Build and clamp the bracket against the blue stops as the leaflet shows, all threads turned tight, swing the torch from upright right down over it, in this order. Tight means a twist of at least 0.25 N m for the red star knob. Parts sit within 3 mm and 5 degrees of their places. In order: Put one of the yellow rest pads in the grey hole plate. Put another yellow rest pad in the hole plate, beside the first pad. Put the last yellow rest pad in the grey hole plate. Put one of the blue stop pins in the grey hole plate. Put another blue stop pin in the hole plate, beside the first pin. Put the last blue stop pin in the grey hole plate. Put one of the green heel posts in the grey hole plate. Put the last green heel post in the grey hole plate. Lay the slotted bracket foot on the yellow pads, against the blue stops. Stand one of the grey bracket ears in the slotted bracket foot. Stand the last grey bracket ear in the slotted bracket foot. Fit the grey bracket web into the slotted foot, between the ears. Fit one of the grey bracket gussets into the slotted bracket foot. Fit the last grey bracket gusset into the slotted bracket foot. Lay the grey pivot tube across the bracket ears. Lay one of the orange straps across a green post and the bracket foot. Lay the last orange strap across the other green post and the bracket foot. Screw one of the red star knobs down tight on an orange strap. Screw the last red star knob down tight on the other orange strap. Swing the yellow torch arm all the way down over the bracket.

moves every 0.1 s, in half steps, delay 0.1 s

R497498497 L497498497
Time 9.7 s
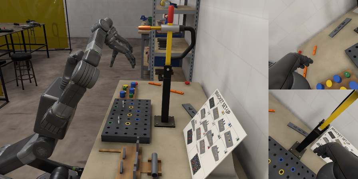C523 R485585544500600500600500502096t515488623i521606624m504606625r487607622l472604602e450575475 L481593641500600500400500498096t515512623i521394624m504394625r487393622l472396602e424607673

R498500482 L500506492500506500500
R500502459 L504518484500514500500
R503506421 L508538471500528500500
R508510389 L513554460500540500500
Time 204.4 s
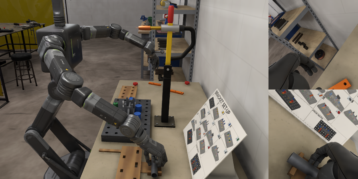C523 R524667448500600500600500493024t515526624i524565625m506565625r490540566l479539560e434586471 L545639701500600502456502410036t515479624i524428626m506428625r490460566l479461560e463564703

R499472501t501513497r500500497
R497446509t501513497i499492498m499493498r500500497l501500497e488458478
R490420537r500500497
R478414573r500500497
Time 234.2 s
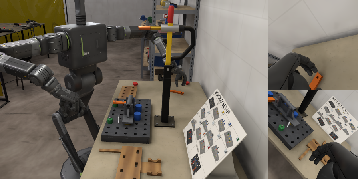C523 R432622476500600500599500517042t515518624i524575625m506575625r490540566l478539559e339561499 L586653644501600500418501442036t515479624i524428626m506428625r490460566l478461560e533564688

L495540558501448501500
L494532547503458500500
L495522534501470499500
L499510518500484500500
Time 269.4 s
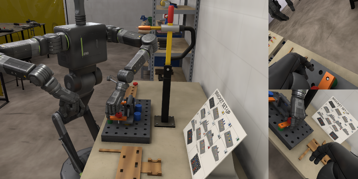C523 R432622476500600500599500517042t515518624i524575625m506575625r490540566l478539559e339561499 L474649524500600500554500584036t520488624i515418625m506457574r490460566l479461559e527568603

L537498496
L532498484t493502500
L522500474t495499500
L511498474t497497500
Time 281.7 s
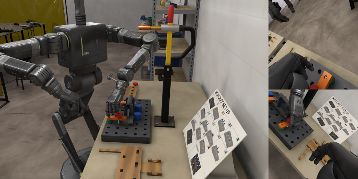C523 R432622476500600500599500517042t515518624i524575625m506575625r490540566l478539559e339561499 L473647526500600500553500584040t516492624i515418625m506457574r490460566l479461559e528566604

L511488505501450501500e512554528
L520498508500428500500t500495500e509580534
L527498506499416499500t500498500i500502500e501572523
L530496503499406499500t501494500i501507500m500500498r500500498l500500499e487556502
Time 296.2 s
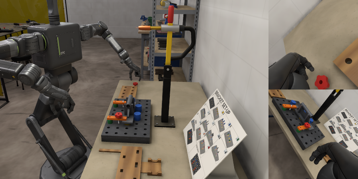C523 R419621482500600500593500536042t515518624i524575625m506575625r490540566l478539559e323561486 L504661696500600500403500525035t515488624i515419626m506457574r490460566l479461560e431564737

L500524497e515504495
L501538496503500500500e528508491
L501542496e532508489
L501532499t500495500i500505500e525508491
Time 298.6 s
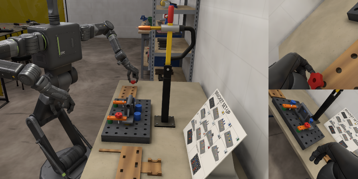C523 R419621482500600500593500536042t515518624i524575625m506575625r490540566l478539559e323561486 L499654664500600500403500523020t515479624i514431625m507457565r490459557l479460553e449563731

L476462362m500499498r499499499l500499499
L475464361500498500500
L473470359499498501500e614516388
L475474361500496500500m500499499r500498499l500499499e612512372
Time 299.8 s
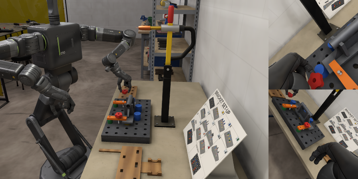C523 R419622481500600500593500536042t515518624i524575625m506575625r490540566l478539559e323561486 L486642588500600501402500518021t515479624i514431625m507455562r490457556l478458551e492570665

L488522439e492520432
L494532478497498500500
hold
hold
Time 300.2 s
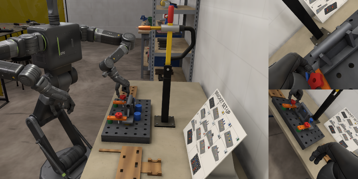C523 R419622481500600500593500536042t515518624i524575625m506575625r490540566l478539559e323561486 L484646576500600501401500517021t515479624i514431625m507455562r490457556l478458551e491574650

L501498501
hold
hold
L502500504
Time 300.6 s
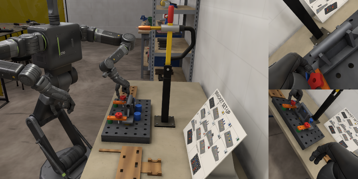C523 R419622481500600500593500536042t515518624i524575625m506575625r490540566l478539559e323561486 L484646576500600500401500517021t515479624i514431625m507455562r490457556l478458551e491575649

L503502506
L503506506
L502508504
L500510503
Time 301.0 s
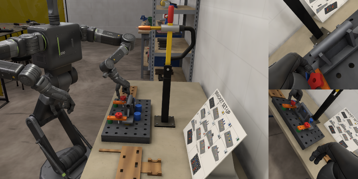C523 R419622482500600500593500536042t515518624i524575625m506575625r490540566l478539559e323561486 L485648576500600500401500517021t515479624i514431625m507455562r490457556l478458551e491575650

L500510503
hold
hold
L500498503
hold
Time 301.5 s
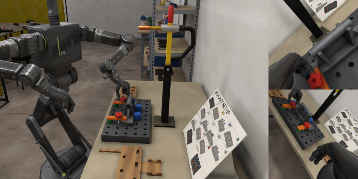C523 R419622482500600500593500536042t515518624i524575625m506575625r490540566l478539559e323561486 L485649577500600500401500517021t515479624i515431625m507455562r490457556l478458551e491576650

hold
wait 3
L500498500500528500500
L500500500501554499500
L500498500500572500500e509470552
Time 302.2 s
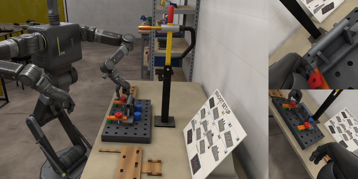C523 R419622481500600500593500536042t515518624i524575625m506575625r490540566l478539559e323561486 L485649576500600500404500526021t515479624i514431625m507455562r490457556l478458551e491576651

L500498500500574500500
L500498500499576501500
L500498500500576500500e503466547
L499500501499574501500
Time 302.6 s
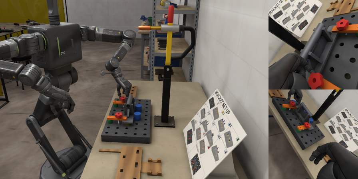C523 R419621482500600500593500536042t515518624i524575625m506575625r490540566l478539559e323561486 L485649576500600501432499573021t515479624i515431625m507455562r490457556l478458551e492569663

L499498501499570501500t500491498i502509498
L500498503499548501500t500497500i501503500
Lt500501500i500499500
Lt500501500i500499500
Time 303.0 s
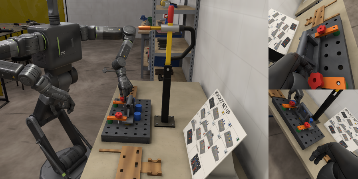C523 R419622481500600500593500536042t515518624i524575625m506575625r490540566l478539559e323561486 L485649576500600501459499591022t515480624i515430626m507455562r490457556l478458551e492563666

L497500506t500502500i500498500e500498500
L496500510t500502500i500498500e500496506
L495498514t500505500i500493500m500501502r500501501l500501501
L493498516t500509500i500488499m500501506r500501502l500500503
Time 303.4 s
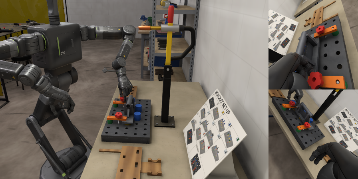C523 R419622481500600500593500536042t515518624i524575625m506575625r490540566l478539559e323561486 L484649577500600501459499591026t515482624i514427626m507455562r490457556l478458551e492563666

L492498517t500506500i501488499m500500507r500502506l500501504
L493498516m500500506r500501504l501502506
L493498513i501499500m499500506r500503504
L483500509i500503501r500502503l500501502
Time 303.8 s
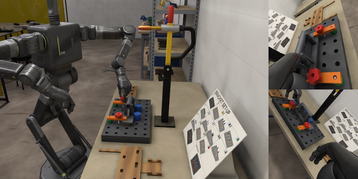C523 R419622482500600500593500536042t515518624i524575625m506575625r490540566l478539559e323561486 L483649580500600501459499591039t515489624i515414625m507456570r490459561l478460556e492563669

L470500505m500501503r500501503l500500502
L465500511i500506501m500500502r500500502
L467500521i500508500r500500502
L477500533i501510500r500499502
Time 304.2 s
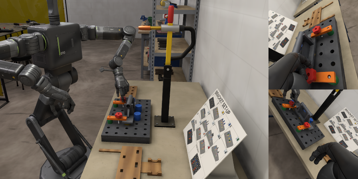C523 R419622481500600500593500536042t515518624i524575625m506575625r490540566l478539559e323561486 L479649580500600501459500591040t515489624i515411625m506456574r490461564l478460559e492565670

L488500541i500511500l501501501
L507500542i500511500e494494536
L521500539i498510499e494488530
L536500529
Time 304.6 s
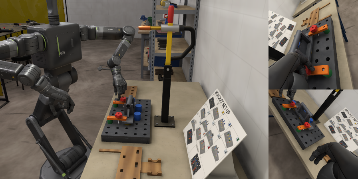C523 R419621482500600500593500536042t515518624i524575625m506575625r490540566l478539559e323561486 L476649587500600500460499591034t515489624i517424625m506456574r490460566l479461560e491565677

L540498516i497500500
L541500500i498495500
L538500486i498492501
L530500474i498490500
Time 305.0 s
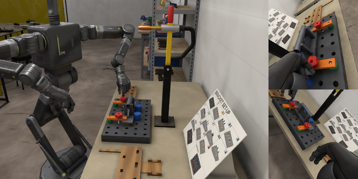C523 R419621482500600500593500536042t515518624i524575625m506575625r490540566l478539559e323561486 L483649589500600501459499591031t515489624i515430624m506456574r490460566l479461560e490563679

L520500464i499486501
L502500458i499485500
L486500459i500486500
L471498470
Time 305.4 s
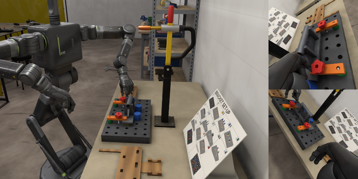C523 R419622482500600500593500536042t515518624i524575625m506575625r490540566l478539559e323561486 L486649584500600501458499591037t515489624i513416625m506456574r490460566l479461560e491563674

L466498481i503497500e504506476
L465498497i502501501e501508487
L466500509i501505501e500508500
L471500522i500507501e499506516
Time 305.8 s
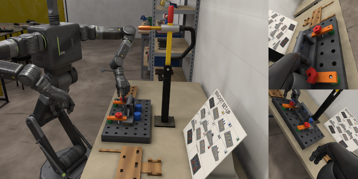C523 R419622481500600500593500536042t515518624i524575625m506575625r490540566l478539559e323561486 L480649580500600501459499591040t515489624i515411625m506456574r490460566l479461560e492564669

L478498532i500508500
L491500538i500510500
L507500542i500512500
L524500539i498511499
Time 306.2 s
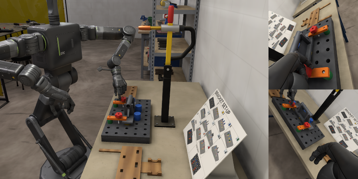C523 R419622481500600500593500536042t515518624i524575625m506575625r490540566l478539559e323561486 L475649584500600500460500592039t515489624i517414626m506456574r490460566l479461560e491565673

L536500532i498508499
L544500514i497501499
L544500500i497497500
L539500485i497493501
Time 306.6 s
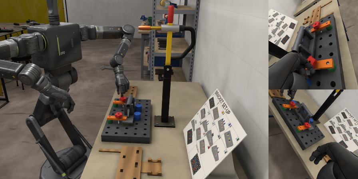C523 R419621482500600500593500537042t515518624i524575625m506575625r490540566l478539559e323561486 L481649590500600500459500591031t515489624i516429624m506456574r490460566l479461560e490563679

L530500474i498490501
L517500464i499487501e507496460
L502500458i499485501e509498456
L485500461i500486500e507502460
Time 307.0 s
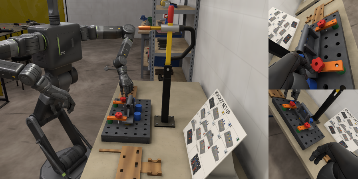C523 R419621482500600500593500536042t515518624i524575625m506575625r490540566l478539559e323561486 L486649586500600501458499591034t515489624i514423625m506456574r490460566l479461560e491563676

L471500467i501491500e505512466
L464498483e502512477
L463498495i502500500e501512490
L466498512i502504500e499510501
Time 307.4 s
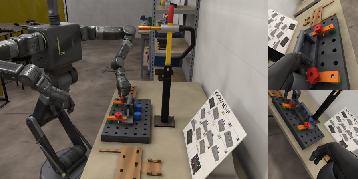C523 R419622481500600500593500536042t515518624i524575625m506575625r490540566l478539559e323561486 L481649580500600501459499591040t515489624i514411625m506456574r490460566l479461560e492564669

L472500523i501506500e498508514
L483498533i500507500e495506526
L491500538i500510501e495500537
L508500541i499512501e494494538
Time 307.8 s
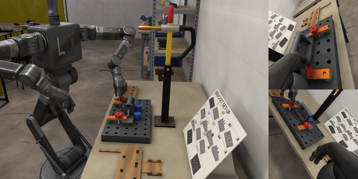C523 R419622481500600500593500536042t515518624i524575625m506575625r490540566l478539559e323561486 L476649583500600500460500591041t515489624i517410625m506456574r490460566l479461560e492565671

L524500539i498512500e494488536
L539500529i498508500
L546500516i497501499
L544500497i497497500
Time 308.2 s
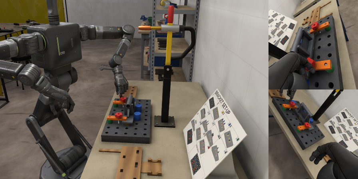C523 R419621482500600500593500536042t515518624i524575625m506575625r490540566l478539559e323561486 L479649589500600500460500591032t515489624i517426625m506456574r490460566l479461560e490564678

L539500485i497494500
L527500471i498490500
L516500463i499487500
L499500458i499485500
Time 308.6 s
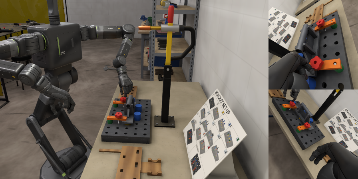C523 R419621482500600500593500536042t515518624i524575625m506575625r490540566l478539559e323561486 L486649587500600501458499591033t515489624i514426625m506456574r490460566l479461560e491562676

L483498459i500486500
L468498470
L464498483i502497501e502510474
L463498498i502501501e501508490
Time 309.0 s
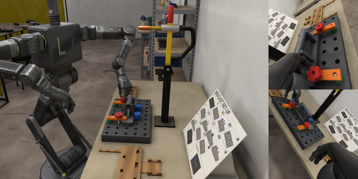C523 R419622481500600500593500536042t515518624i524575625m506575625r490540566l478539559e323561486 L483650580500600501459499591040t515489624i513411625m506456574r490460566l479461560e492564670

L466498512i502504501e499510501
L474500525i501506500e498506514
L483500533i500507500
L494500538i500510500
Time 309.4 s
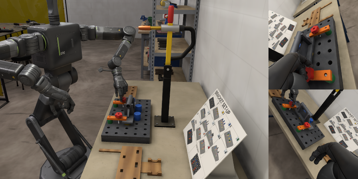C523 R419622481500600500593500536042t515518624i524575625m506575625r490540566l478539559e323561486 L477649582500600500459500591041t515489624i516410625m506456574r490460566l479461560e492565670

L510500542i499511500
L526500536i498511500
L539500529i498507499
L544500511i497501499
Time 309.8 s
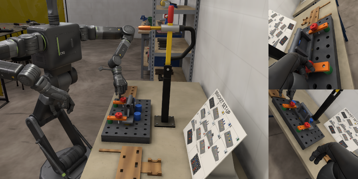C523 R419621482500600500593500536042t515518624i524575625m506575625r490540566l478539559e323561486 L478649589500600500460500592033t515489624i517425625m506456574r490460566l479461560e490564678

L542500499i497496500
L531500493i497493501
Li498489501
Li499488501
